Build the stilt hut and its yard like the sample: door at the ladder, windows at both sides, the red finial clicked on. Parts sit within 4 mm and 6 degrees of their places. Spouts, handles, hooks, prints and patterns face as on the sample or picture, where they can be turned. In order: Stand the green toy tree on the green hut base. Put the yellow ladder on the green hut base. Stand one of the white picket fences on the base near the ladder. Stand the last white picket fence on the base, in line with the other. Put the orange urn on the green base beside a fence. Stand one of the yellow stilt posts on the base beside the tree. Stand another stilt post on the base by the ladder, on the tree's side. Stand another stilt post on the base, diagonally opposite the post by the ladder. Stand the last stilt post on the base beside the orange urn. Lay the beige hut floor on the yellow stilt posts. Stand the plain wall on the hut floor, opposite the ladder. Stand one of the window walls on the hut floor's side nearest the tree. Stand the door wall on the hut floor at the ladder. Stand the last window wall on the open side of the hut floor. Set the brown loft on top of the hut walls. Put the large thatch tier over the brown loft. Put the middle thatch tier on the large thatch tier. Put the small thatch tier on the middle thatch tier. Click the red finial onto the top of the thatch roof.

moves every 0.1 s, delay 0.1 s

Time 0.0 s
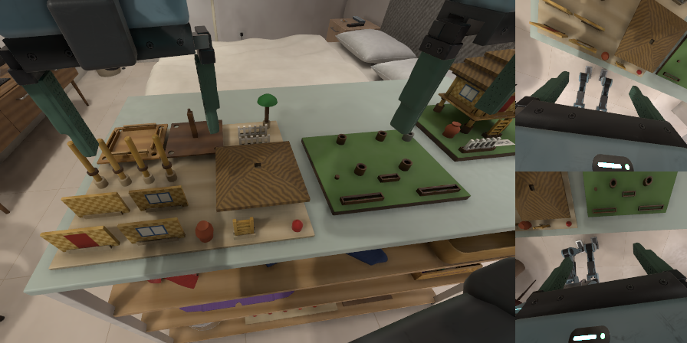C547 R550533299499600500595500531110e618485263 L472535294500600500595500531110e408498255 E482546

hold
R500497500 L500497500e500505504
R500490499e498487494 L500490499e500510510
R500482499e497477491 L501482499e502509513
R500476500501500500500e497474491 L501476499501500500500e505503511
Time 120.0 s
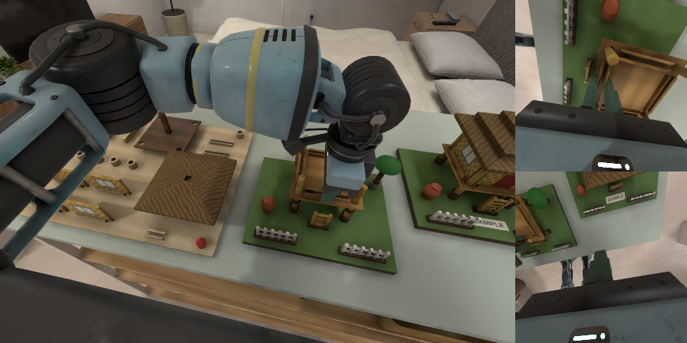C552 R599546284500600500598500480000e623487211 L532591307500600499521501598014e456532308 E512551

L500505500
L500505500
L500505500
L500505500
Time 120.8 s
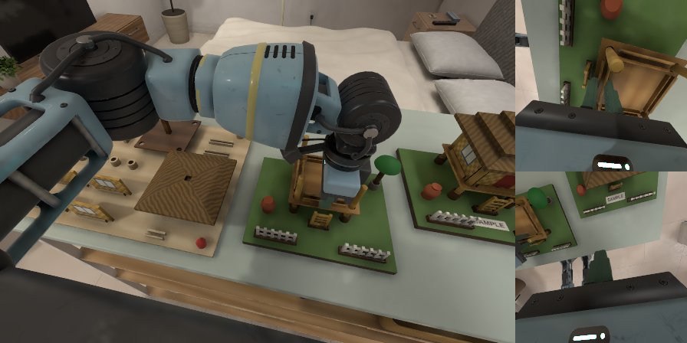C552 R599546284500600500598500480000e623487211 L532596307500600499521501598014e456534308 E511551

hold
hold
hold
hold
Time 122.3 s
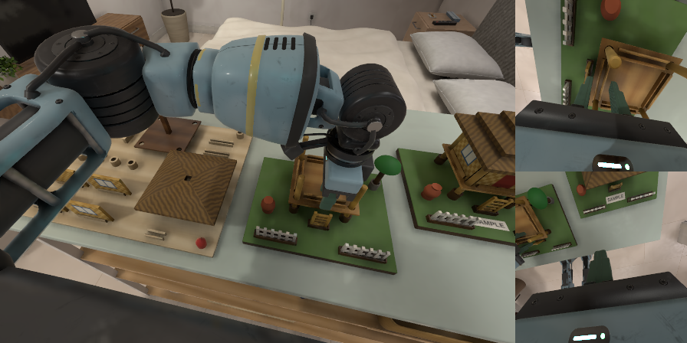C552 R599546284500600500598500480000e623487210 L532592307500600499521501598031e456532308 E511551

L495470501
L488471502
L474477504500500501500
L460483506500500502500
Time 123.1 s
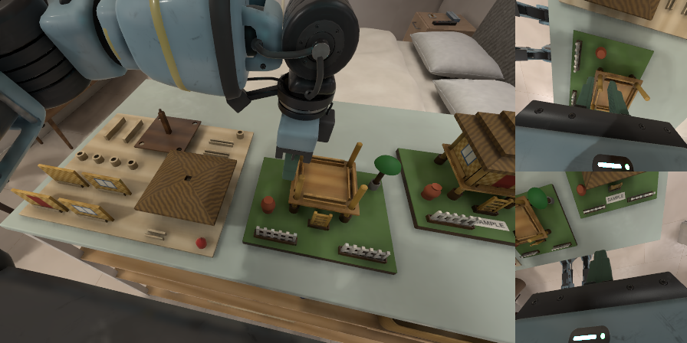C552 R599546284500600500598500480000e623487210 L510575311498600500521500598026e435524310 E511551

L446508508500500502500
L447508508500500502500
L447508508500500502500
L447508508501500502500
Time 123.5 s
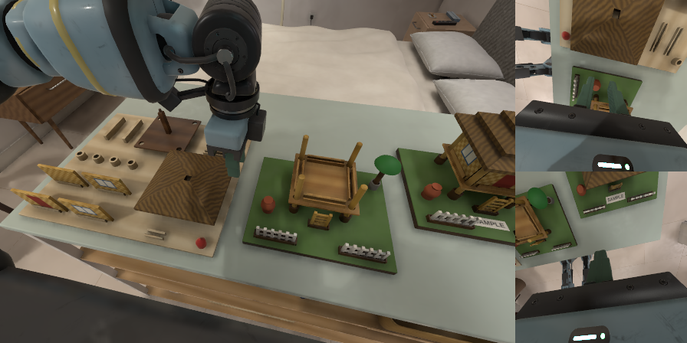C552 R599546284500600500598500480000e623487210 L483578314495600500521500598026e407526305 E512551

L447508508501500502500e455505481
L447508508500500502500e457504478
L447507508500499502500
L446507508500499502500
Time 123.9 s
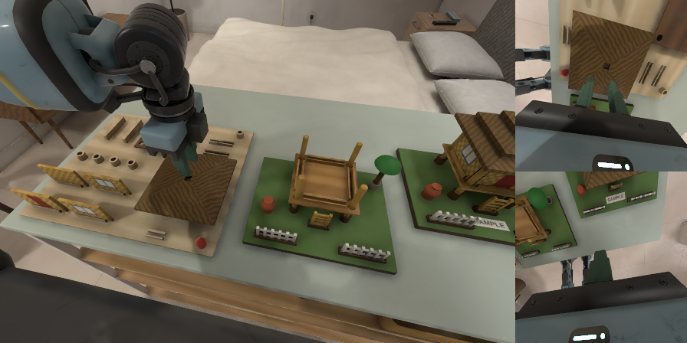C552 R599546284500600500598500480000e623487210 L460581318493600501521500598026e387529296 E512551

L446508509500500502500
L446508508500500502500
L446508508501500502500
L447508508501500502500e474505470
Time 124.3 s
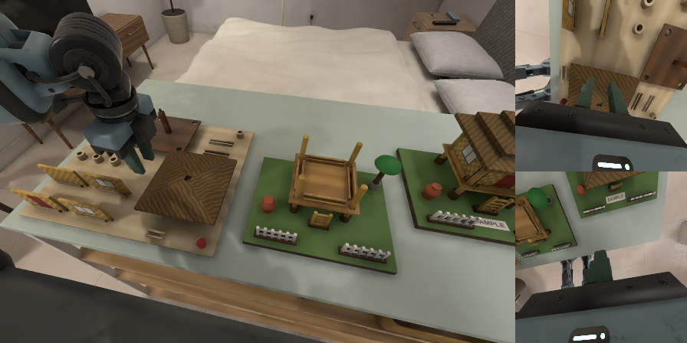C552 R599546284500600500598500480000e623487210 L439584321491600501520500598026e375533286 E512551

L447508508500500502500e476502470
L447507509500500502500
L446507509500500502500
L446507508501500502500
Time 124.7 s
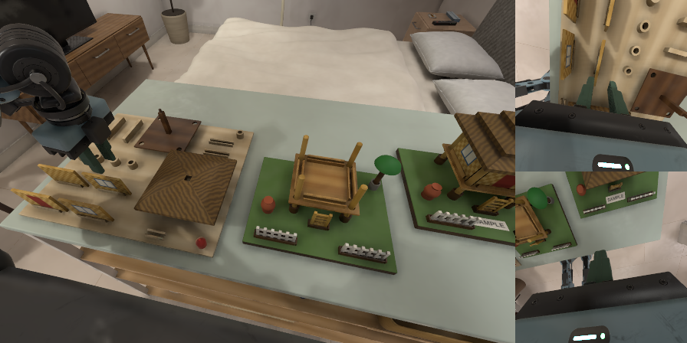C552 R599546284500600500598500480000e623487210 L412588325489599502520501598026e363536269 E512551

L448508507501500502500
L452507507500500502500
L461505507
L471504505501500501500
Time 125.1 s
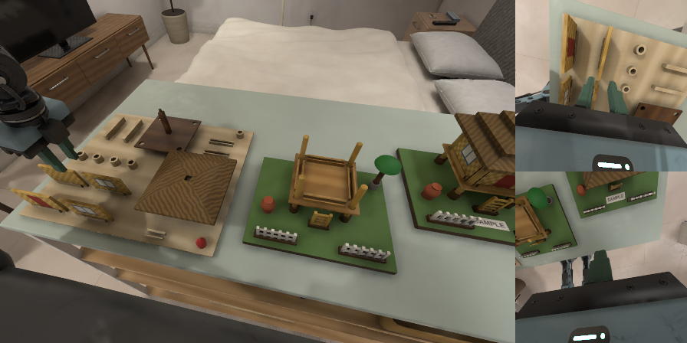C552 R599546284500600500598500480000e623487210 L393591328487599502520501598026e359538262 E512551

L482503503
L490501501500500501500
hold
hold
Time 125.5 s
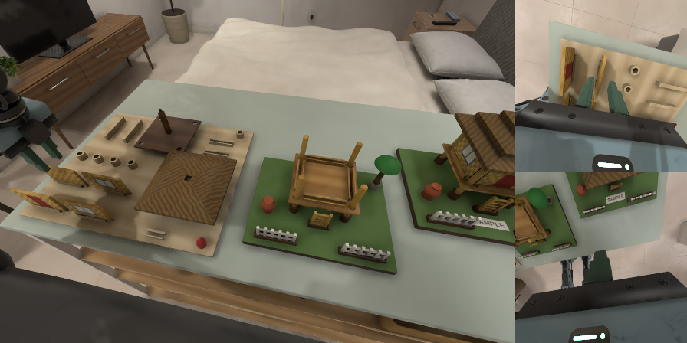C552 R599546284500600500598500480000e623487211 L383592329486599503520500598026e357539259 E512551

hold
hold
hold
L500507500
L500513499500499500500
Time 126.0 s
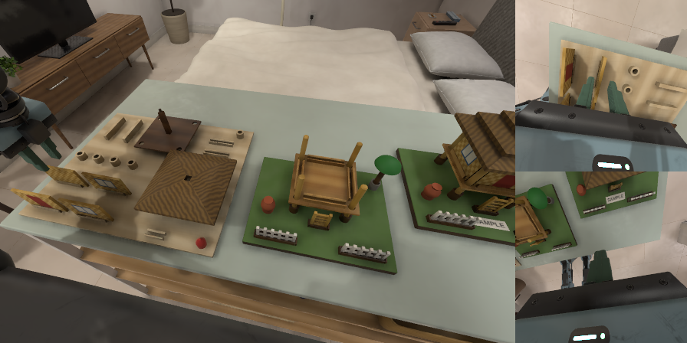C552 R599546284500600500598500480000e623487210 L383593329485599503520500598026e357539259 E512551

L500518499
L500519499
L501518500
L501514500
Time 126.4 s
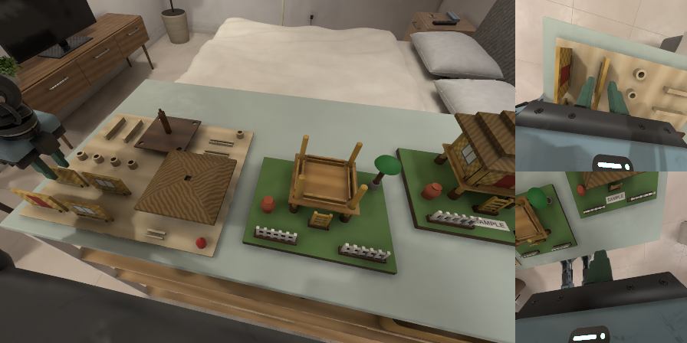C552 R599546284500600500598500480000e623487210 L383601329485599502519501598026e357540259 E511551

L500507500
hold
L500500500
L500500500500500500474
hold
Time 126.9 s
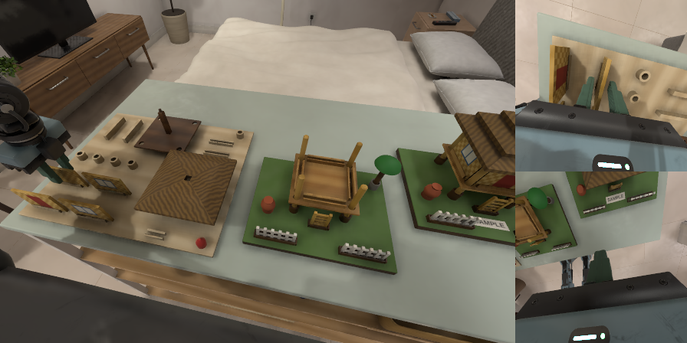C552 R599546284500600500598500480000e623487210 L384603329485599503519500598026e358540259 E512551

hold
hold
hold
hold
L500492500
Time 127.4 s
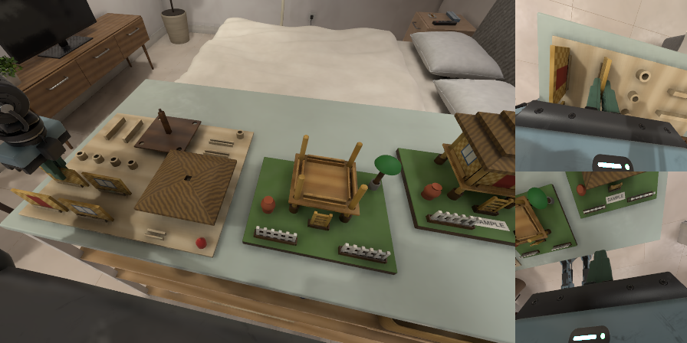C552 R599546284500600500598500480000e623487210 L383603329485599502519501598005e358540259 E512551

L500483500
L500477500
L501474500
L503473500
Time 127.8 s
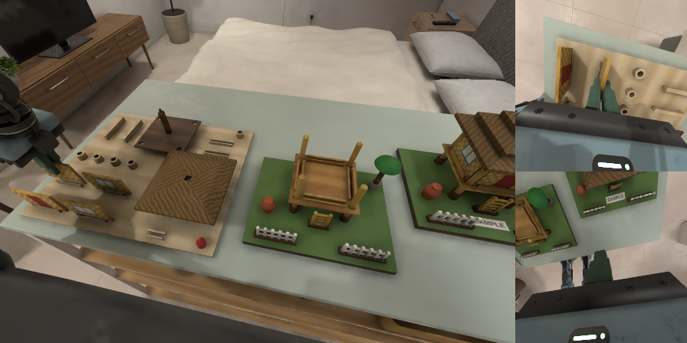C552 R599546284500600500598500480000e623487210 L384596329485599503519500598005e357539259 E511551

L508475500
L519480501
L531485501e507492516
L543489501e510491522
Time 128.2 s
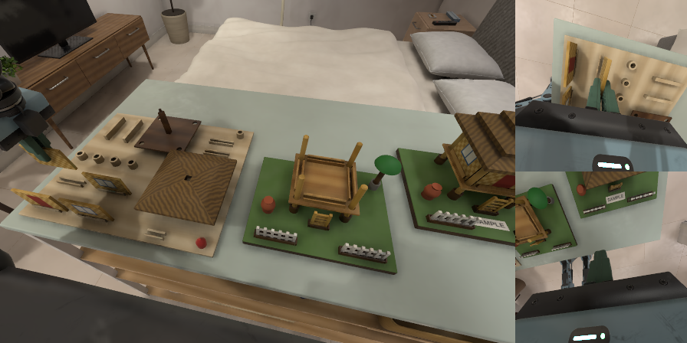C552 R599546284500600500598500480000e623487211 L388586329485599503519500598005e358538261 E512551

L551492501e514491528
L553494500
L553493501
L554494501
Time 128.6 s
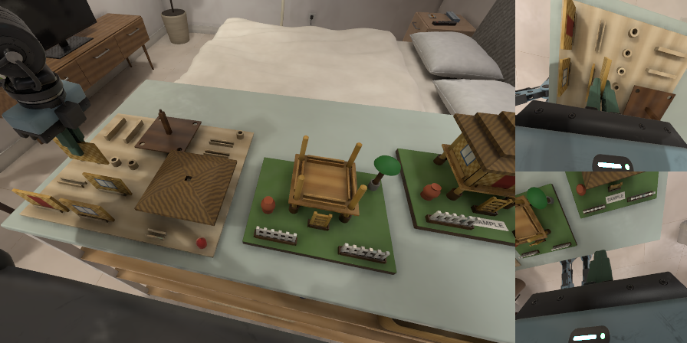C552 R599546284500600500598500480000e623487211 L409583329485599502519501598005e365535273 E511551

L554494500e527491533
L554493501e530490532
L553493501e533491532
L553493501e537491528
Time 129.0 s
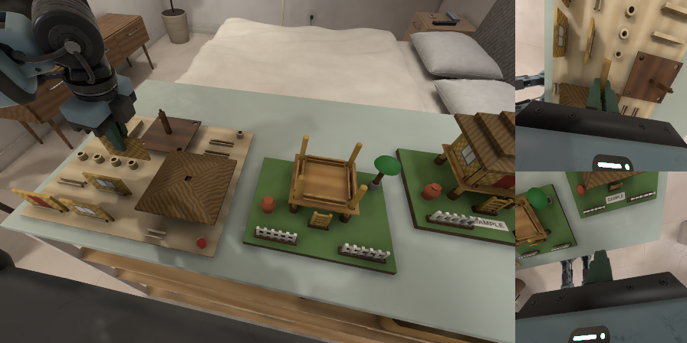C552 R599546284500600500598500480000e623487211 L432580330485599502519501598005e377531287 E512551

L554493501e539492528
L554494501e540492525
L553494501
L553493501
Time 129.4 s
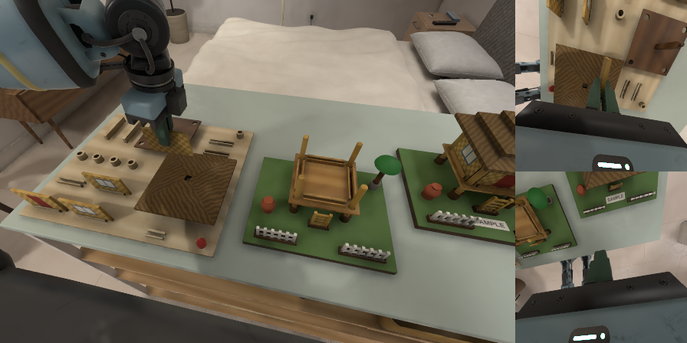C552 R599546284500600500598500480000e623487210 L459576330485599502519501598005e399526302 E512551

L554493500
L554493501
L553494501
L553494501e551492507
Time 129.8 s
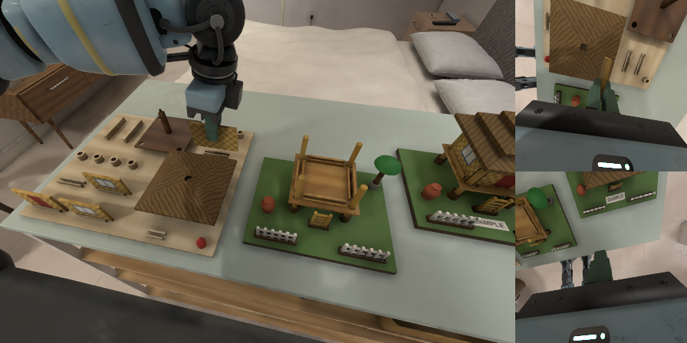C552 R599546284500600500598500480000e623487211 L480573331485599502519501598005e415525307 E512551

L553493501
L553493501
L553493501
L554493501
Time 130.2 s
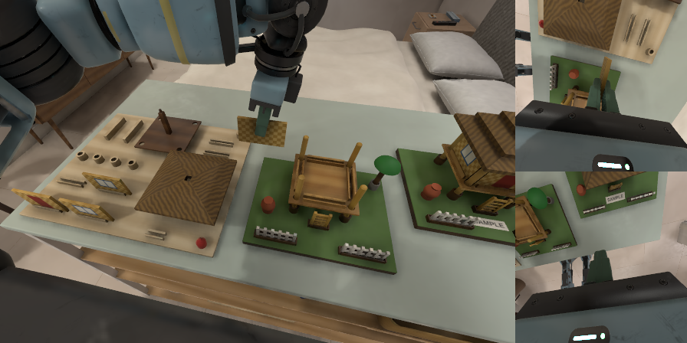C552 R599546284500600500598500480000e623487211 L506570331485599502519501598005e444522309 E512551

L553493501
L552495501
L549499501
L535516501
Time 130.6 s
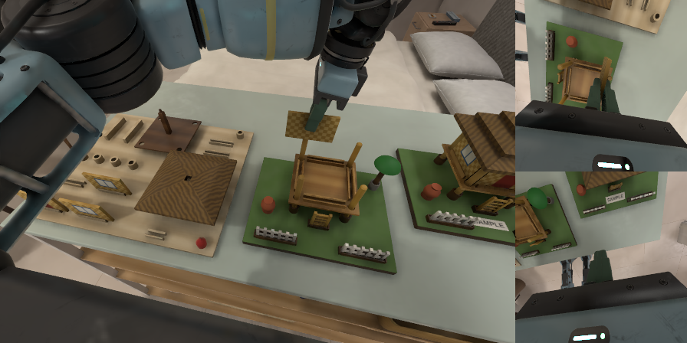C552 R599546284500600500598500480000e623487211 L529568332485599501519502598005e470522301 E512551

L519535501
L506538501
L500530501
L499519500
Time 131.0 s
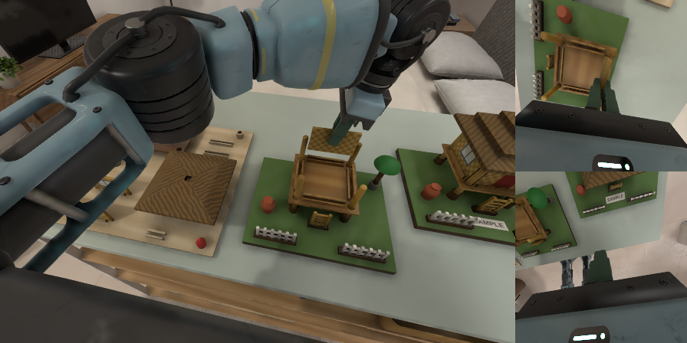C552 R599546284500600500598500480000e623487211 L537579332485599502519501598005e475528300 E511551

L500510500
L500504500
hold
hold
